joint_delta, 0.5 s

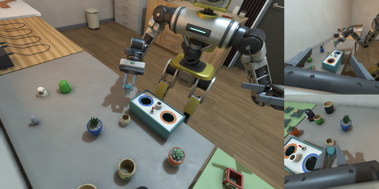R joints 12 20 -16 133 -156 85 8, 452 -131 137, 70 33 -63, 43 -90 1, 24. L joints -10 36 46 120 -53 89 -68, 316 293 277, 37 -93 -7, -89 -33 -33, 110. Torso joints 353. Base. Camera 854 175 572, -64 -36 -68, -57 81 10

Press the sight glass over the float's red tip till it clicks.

R690439274456450570651476 L500500500499500500499500 B500500500
